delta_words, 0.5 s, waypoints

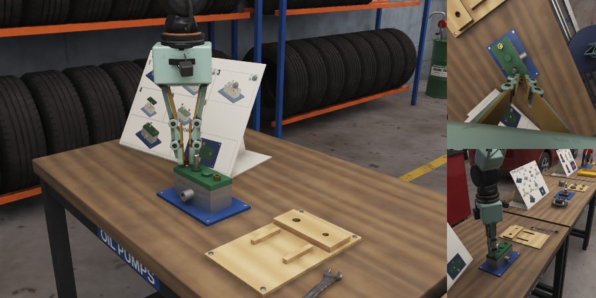R -85 365 968, 0 100 0, -100 0 -1, 12. Base. Camera 467, 0 34 94, 100 1 0

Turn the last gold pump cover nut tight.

R right 0 tipaway 0 open 15
